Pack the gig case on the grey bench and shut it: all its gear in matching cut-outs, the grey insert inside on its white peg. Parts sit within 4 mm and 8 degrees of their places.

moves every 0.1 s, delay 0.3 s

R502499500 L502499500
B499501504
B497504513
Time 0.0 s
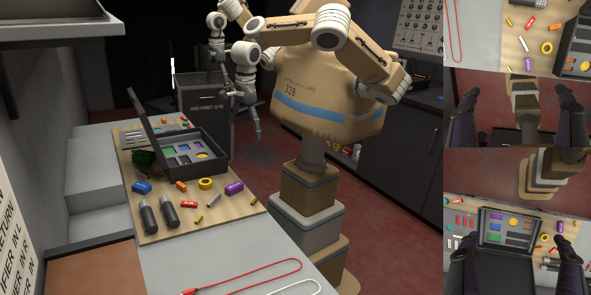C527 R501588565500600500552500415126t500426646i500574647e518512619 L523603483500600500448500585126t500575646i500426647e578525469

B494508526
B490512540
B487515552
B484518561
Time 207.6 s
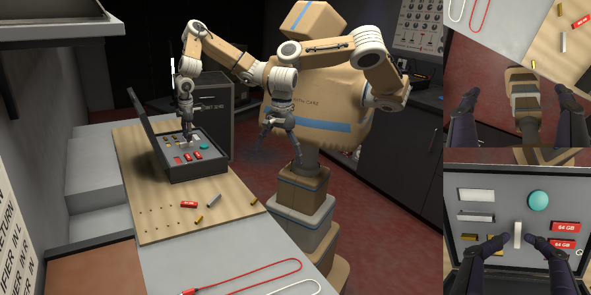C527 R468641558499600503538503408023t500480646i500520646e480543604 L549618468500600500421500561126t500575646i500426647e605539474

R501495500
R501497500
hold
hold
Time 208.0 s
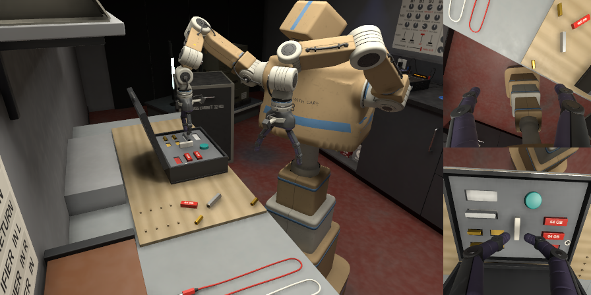C527 R468636558500600500538500408023t500480646i500520646e481542607 L549618468500600500421500561126t500575646i500426647e605539475

hold
B500500502
B499502510
B498505522
B498508534
B498511545
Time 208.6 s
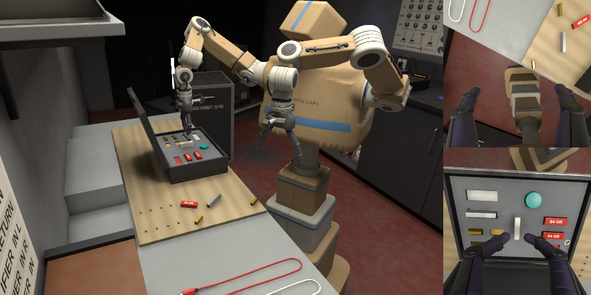C527 R468636558500600500539500408023t500480646i500520646e481541605 L549618468500600500420500561126t500575646i500426647e607539474

B497514555
B496516563
B495517571
B494518577
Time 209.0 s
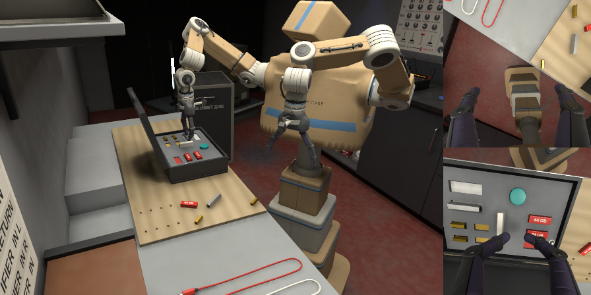C527 R472636542500600500549500413023t500480646i500520646e480541589 L563618462500600500414500552126t500575646i500426647e621539474

B494520581
B494520583
B494520583
B494519580
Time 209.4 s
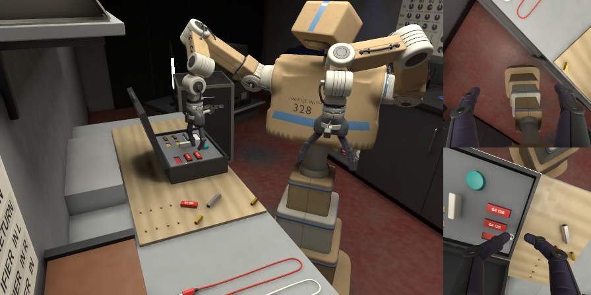C527 R483636518500600500563500422023t500480646i500520646e482541568 L586618455500600500407500536126t500575646i500426647e639539477

B495518575
B496517569
B496516563
B496514555
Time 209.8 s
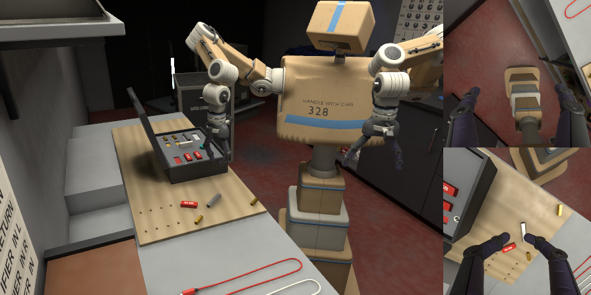C527 R504636489500600500580501440023t500480646i500520646e491541538 L619618452500600500401500513126t500575646i500426647e665539486

B497511544
B498507532
B499505521
B499502509
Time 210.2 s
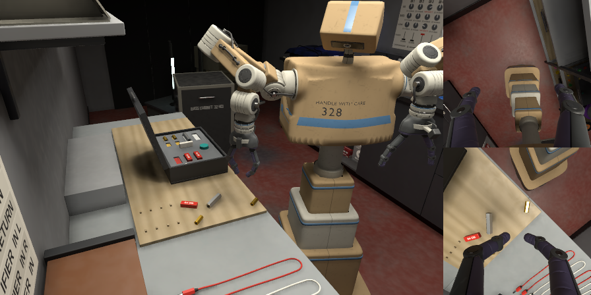C527 R527636469499600500590501457023t500480646i500520646e505541513 L647618456500600500400500493126t500575646i500426647e686539499

hold
hold
hold
hold
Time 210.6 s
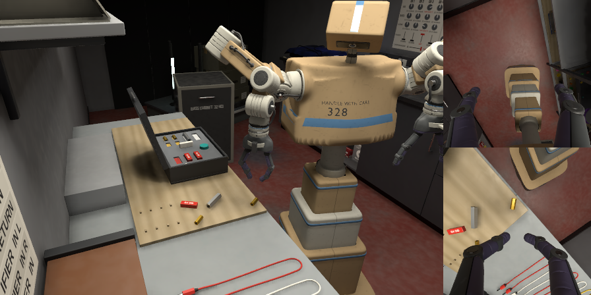C527 R533636465500600500592500461023t500480646i500520646e508541509 L654618457500600500401500488126t500575646i500426647e689539502

R498500503500505499500t500494500i500506500
R493502505500510498500t500482500i500518500
R487505507500518497500t500471500i500529500
R482508509500525497500t500474500i500527500
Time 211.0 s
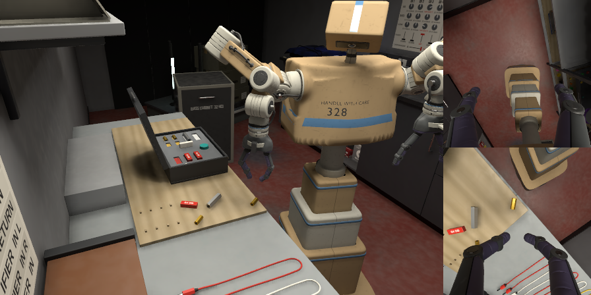C527 R532636465500600500592500461023t500480646i500520646e507542509 L653618458500600500401500488126t500575646i500426647e689539502

R478510510500530496500
R477510511500532495500
R477510512501532495500
R476511512501532495500
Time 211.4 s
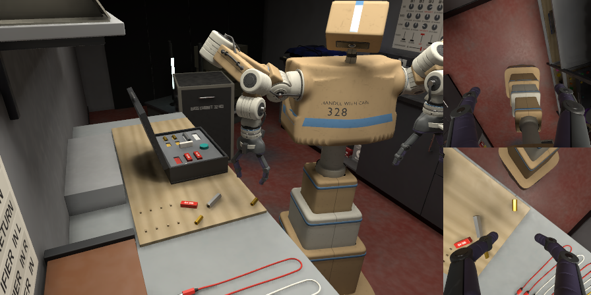C527 R527638467504600500580497440073t500454646i500543647e502546513 L653618458500600500401500488126t500575646i500426647e689539502

R476511512502533495500e485521521
R477511512502533495500e489516521
R477510512502532495500e492510521
R477510512502532495500e494506520
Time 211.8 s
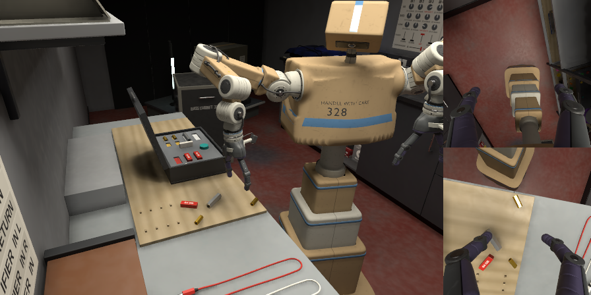C527 R516644472513599497538492408087t500448646i500551647e490560525 L653618458500600500401500488126t500575646i500426647e689539502

R476511513502532495500e497501519
R477511513502532495500
R480509512502528495500
R483507510502524495500
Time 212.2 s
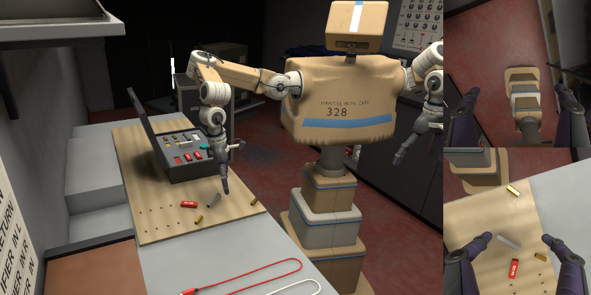C527 R506649476519598492491494401087t500448646i500551647e488562534 L653618458500600500401500488126t500575646i500426647e689539502

R489505507501516497500
R494502504501509499500
R498500503500504500500
R500499502500502500500
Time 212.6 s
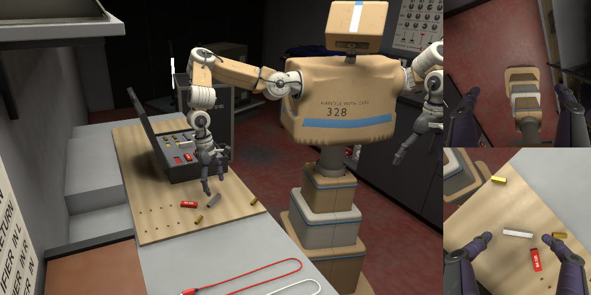C527 R499653479522597488457499410087t500448646i500551647e488562539 L653618458500600500401500488126t500575646i500426647e689539502

hold
hold
hold
hold
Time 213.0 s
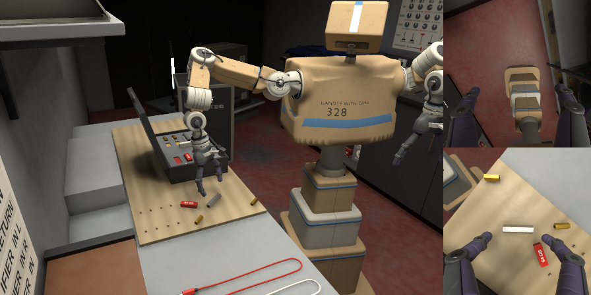C527 R497654480522597487449500414087t500448646i500551647e488562540 L653618458500600500401500488126t500575646i500426647e689539502

hold
R502499501
hold
R502498501
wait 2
R503507499500499500500
R504516497500498500500
R503524497
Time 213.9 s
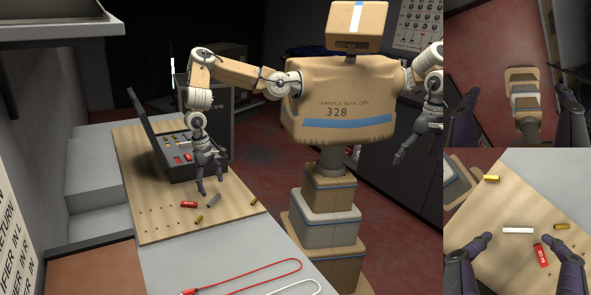C527 R497654480522597487449500414087t500448646i500551647e488562540 L653618458500600500401500488126t500575646i500426647e689539502

R502525499
R501519500
R501509501
R501502501
